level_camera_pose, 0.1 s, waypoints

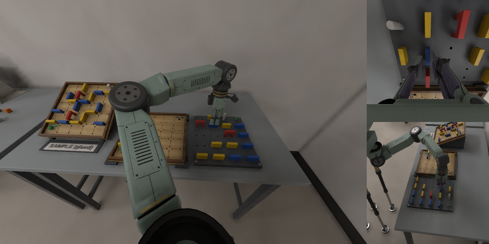R 160 427 494, 1 100 0, -5 0 -100, 22. Base. Camera 495, 0 67 74, 100 0 0
R540607373501600500495500400022 B500500500

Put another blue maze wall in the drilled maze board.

R540611373500600500494500400022 B500501500
